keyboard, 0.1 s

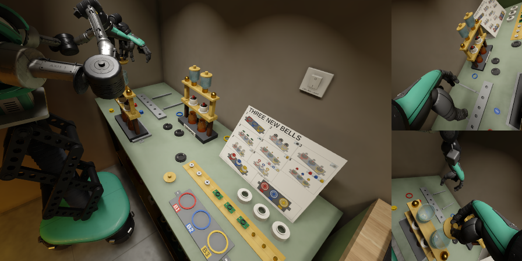R -336 260 852, 0 100 0, 45 0 89, 7, tips 14 33 124, 23 53 126, 6 56 125, -10 43 56, -22 41 51. L -310 333 1062, 0 100 -2, -100 0 -1, 68, tips 15 -5 124, 24 -88 126, 6 -88 125, -10 -40 66, -21 -39 59. Base. Camera 1443, 3 62 78, 100 -4 0

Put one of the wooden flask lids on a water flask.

R> a15 f4 w14 q1 x7 L> d5 f7 w18
